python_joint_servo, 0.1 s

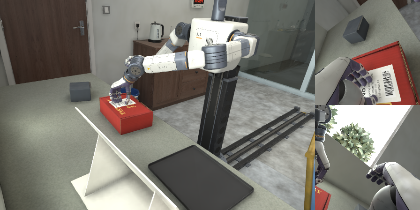R joints 11 40 -46 139 -49 -72 69, 493 -173 989, 83 -10 -56, 55 -7 83, 80, tips 15 -1 124, 21 94 126, 3 94 125, -13 95 122, -28 95 107. L joints 89 13 -104 64 114 -45 -32, 632 -42 894, -1 3 -100, -30 95 4, 28, tips 15 -24 124, 21 -67 125, 4 -68 124, -12 -70 122, -27 -72 109. Torso joints 674. Base. Camera 1142 823 1366, -58 -69 -44, -78 62 6
right.servo_j([0.194, 0.702, -0.809, 2.424, -0.846, -1.257, 1.211])
right.gripper.move(0.080)
right.move_thumb(0.015, -0.001, 0.124)
right.move_index(0.021, 0.094, 0.126)
right.move_middle(0.003, 0.094, 0.125)
right.move_ring(-0.013, 0.095, 0.122)
right.move_little(-0.028, 0.095, 0.107)
left.servo_j([1.554, 0.227, -1.819, 1.117, 1.983, -0.790, -0.550])
left.gripper.move(0.028)
left.move_thumb(0.015, -0.024, 0.124)
left.move_index(0.021, -0.067, 0.125)
left.move_middle(0.004, -0.068, 0.124)
left.move_ring(-0.012, -0.070, 0.122)
left.move_little(-0.027, -0.072, 0.109)
torso.move(0.674)
base.move(0.000, 0.000, 0.000)

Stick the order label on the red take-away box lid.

right.servo_j([0.199, 0.701, -0.807, 2.419, -0.839, -1.256, 1.211])
right.move_thumb(0.015, 0.000, 0.124)
right.move_middle(0.004, 0.094, 0.125)
right.move_little(-0.028, 0.096, 0.106)
left.servo_j([1.542, 0.219, -1.826, 1.096, 1.981, -0.796, -0.560])
left.gripper.move(0.031)
left.move_thumb(0.015, -0.025, 0.125)
left.move_index(0.020, -0.072, 0.126)
left.move_middle(0.004, -0.070, 0.126)
